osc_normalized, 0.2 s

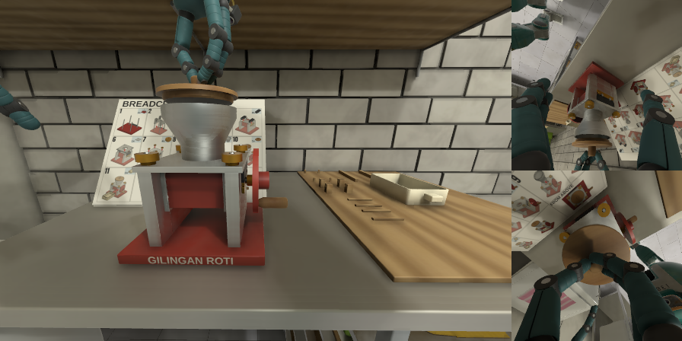R 491 -53 261, -4 5 -100, -77 -64 0, 5, tips 0 -17 145, 12 -2 143, -12 14 146. L 438 149 197, 11 -41 -91, 97 26 0, 126, tips 0 75 146, 12 -74 146, -12 -74 147. Base. Head -20 14. Camera 196 -32 185, 91 -33 -24, -34 -94 0

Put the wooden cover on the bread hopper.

[0.000, 0.000, -0.026, 0.000, 0.000, 0.000, 1.00, 0.000, 0.000, 0.000, 0.000, 0.000, 0.000, 0.000, 0.000, 0.000, 0.000, 0.000, 0.000, 0.000, 0.000, 0.000, -1.00, 0.000, 0.000, 0.000, 0.000, 0.000, 0.000, 0.000, 0.000, 0.000, 0.000, 0.000, 0.000, 0.000, 0.000]
